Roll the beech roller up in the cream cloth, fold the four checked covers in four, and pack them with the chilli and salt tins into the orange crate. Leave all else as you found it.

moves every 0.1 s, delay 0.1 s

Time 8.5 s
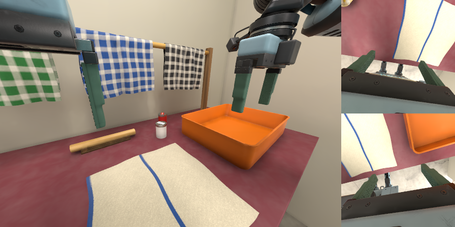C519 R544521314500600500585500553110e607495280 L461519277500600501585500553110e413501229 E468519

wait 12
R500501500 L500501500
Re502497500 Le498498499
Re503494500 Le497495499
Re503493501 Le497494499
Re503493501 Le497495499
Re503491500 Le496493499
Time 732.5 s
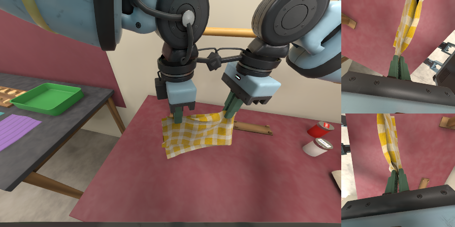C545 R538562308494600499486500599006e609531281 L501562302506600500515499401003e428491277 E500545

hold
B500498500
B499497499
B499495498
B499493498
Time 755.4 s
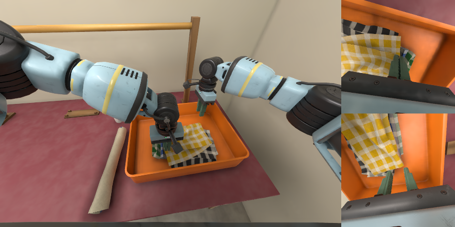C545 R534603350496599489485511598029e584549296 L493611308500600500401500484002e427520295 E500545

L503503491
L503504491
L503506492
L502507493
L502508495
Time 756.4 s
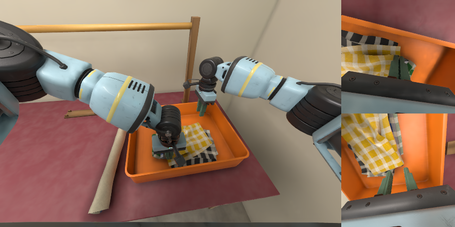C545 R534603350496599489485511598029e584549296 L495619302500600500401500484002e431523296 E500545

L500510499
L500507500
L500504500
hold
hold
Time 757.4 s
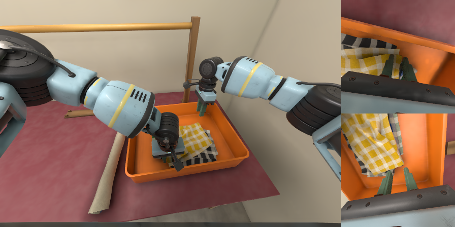C545 R534603350496599489485511598029e584549296 L494624302500600500401500484029e431526297 E500545

L495497500
L496494500
L498492501500500501503
L498488501
L496483502500500500505
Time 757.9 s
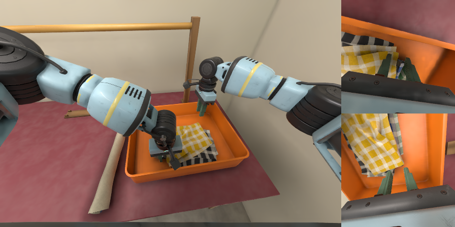C545 R534603350496599489485511598029e584549296 L492621302500600500401500484033e429524296 E500545

L493478503e489485494
L491474503500501500508e487484493
L488469505e482483491
L484465505500501500507e477483489
L480466505e474483487
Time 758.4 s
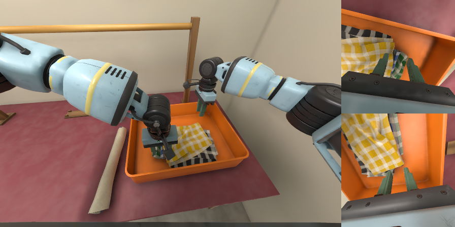C545 R534603350496599489485511598029e584549296 L487607304500600500401500485053e422517293 E500545

L476471505500502500508e473485486
L470481504
L464488503500502500508
L456493502
L451495501500501501507e451513482
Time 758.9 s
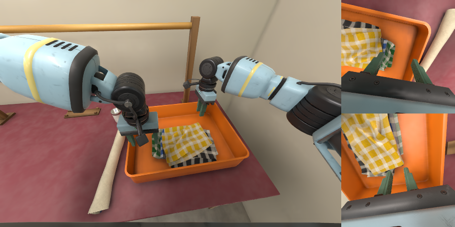C545 R534602350496599489485511598029e584549296 L471595305501600500401501488069e405511285 E500545

L450497500499502501500
L452500500
L458504499500501500500e462518478
L463509499500501500503e467522481
L466515499
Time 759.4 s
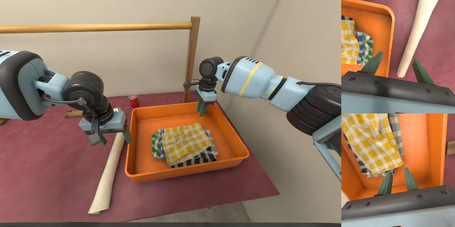C545 R534602350496599489485511598029e584549296 L446595305501600500400501490079e381518274 E500545

L470519499500501501500
L478519498
L486514499
L493507499
L498502500
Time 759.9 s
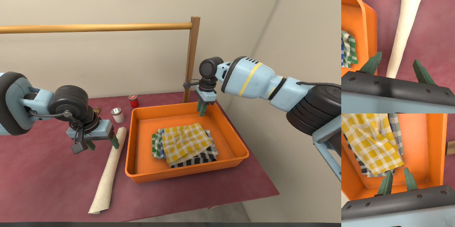C545 R534603350496599489485511598029e584549296 L433604304500600499400500491079e370527267 E500545

L500500500
hold
R501499499 L500501500
R504492491501502500500 L499506500500501499500
R507484482502505499506 L499513500501501497496
R512477472503508498500 L498520501501500496500
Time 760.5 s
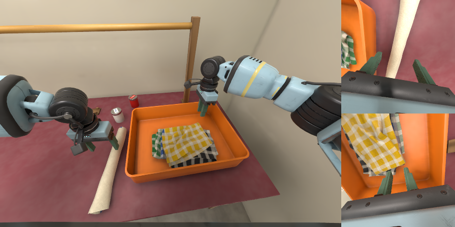C545 R535600347496599490488510599029e587548295 L433606304501600500400501492078e370528267 E500545

R515473466504510498509e536483483 L497524501500500495500
R517474464505511498500 L498524501500501495500
R518478464504512498503 L499521501501501495497
R519486465502512498500 L500519500
R519490465501513499500 L500517500500500498500
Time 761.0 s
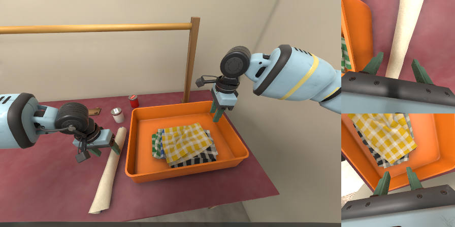C545 R545588328499600499510501600042e608541285 L432619305510600501401510493072e367536266 E500545

R520492466500513500500 L500516500e499515501
R521494467499514500505 L500515500e499517501
R522495468499514500500 L501514500e500514502
R522496469499514500500 L501512500e500507502
R523497469499514500500e525499472 L501511499
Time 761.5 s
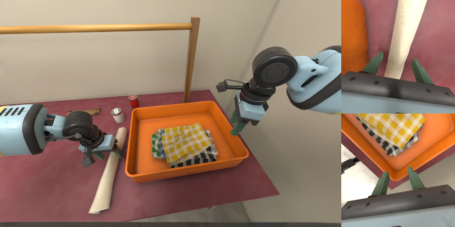C545 R555584312499600500532500595047e619540274 L432627305510599500401510493072e367542266 E500545

R523497471500513500503e522496471 L502509500
R519498478500510500500 L502506501
R513500485499507500500 L501505500
R506500493499504500500
R502500498
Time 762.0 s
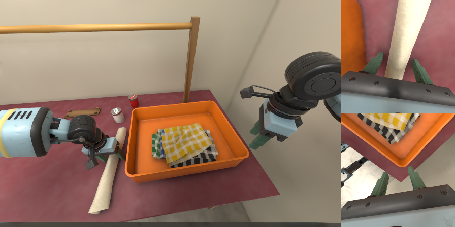C545 R564583299499600500550500586050e630540260 L433630305510599500401510493072e368543268 E500545

hold
hold
L500500500500500500494
hold
L500500500500500500494
hold
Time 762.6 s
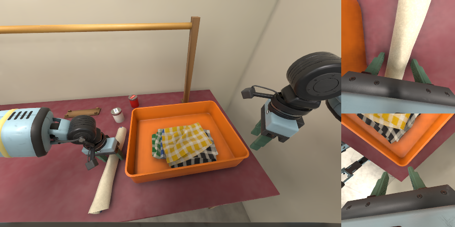C545 R564583299499600500550501586050e630540260 L433630305510599500401510493066e368543268 E500545

L500500500500500500494
hold
L500500500500500500494
hold
L500500500500500500494
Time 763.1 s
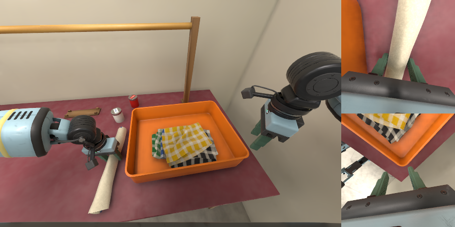C545 R564583299499600500550501586050e630540260 L433630305510599500401510493049e368543268 E500545

hold
L500500500500500500494
hold
L500500500500500500494
hold
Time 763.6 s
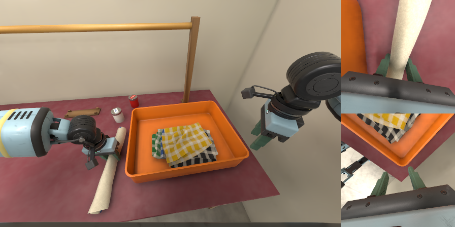C545 R564583299499600500550501586050e630540260 L433630305510599500401510493038e368543268 E500545

hold
hold
L500496500500500500494
L499492500
L499488500
L499486500
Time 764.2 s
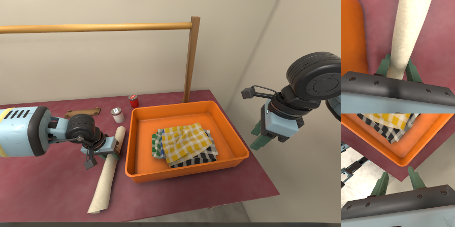C545 R564583299499600500550501586050e630540260 L432628305510599500401510493037e368543267 E500545

L499484501
L500484501
L500487500
L500491500
hold
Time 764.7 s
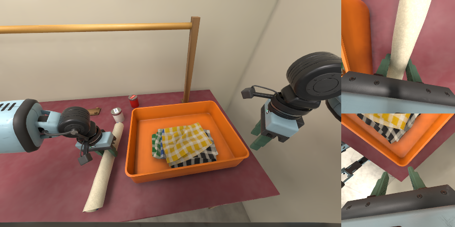C545 R564583299499600500550501586050e630540260 L432620305511599501401511493037e366540265 E500545

hold
hold
L500498500
L500488500500499500500
L500475501500497501500
L502463503500496501500
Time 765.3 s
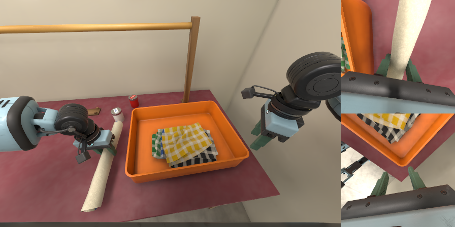C545 R564583299499600500550501586050e630540260 L432617305510599501401510492037e366539264 E500545

L503457504499495501500e501481497
L505460505499494501500e505481501
L506468506499494501500e506483503
L508481507499492501500
L510489509500488500500
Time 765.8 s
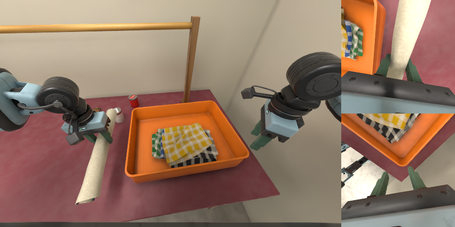C545 R564583299499600500550501586050e630540260 L434597308509600501402509482037e367531264 E500545

L513496511500486500500
L517497513501485500500
L521498516501484500500
L523498518501484500500
L526498519501485500500
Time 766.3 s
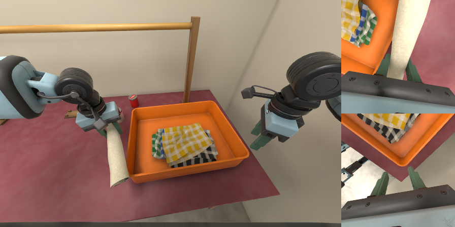C545 R564583299499600500550501586050e630540260 L443595315508600503411509456037e374527271 E500545

L528498520501485500500
L529498521501484500500e531492522
L530498521501484500500e532493521
L530499521501484500500e532494519
L530500521501484500500
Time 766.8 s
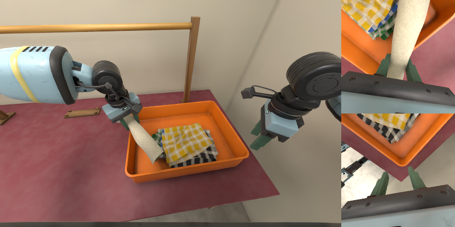C545 R564583299499600500550501586050e630540261 L459594326506600507427509432037e389524283 E500545

L529499521501484500500
L529498520501485500500
L528500519501485500500
L528500519501484499500
L530501520501484499500
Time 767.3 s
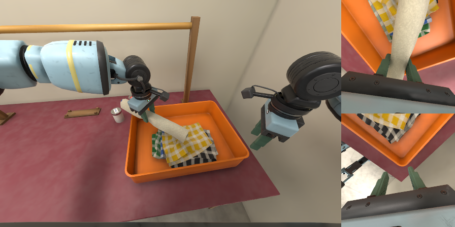C545 R564583299499600500550501586050e630540260 L474594337504599510450510414037e407523292 E500545

L531501521501485499500
L532501521502485500500
L532502521502484500500
L532502520502484499500
L530503519502484499500
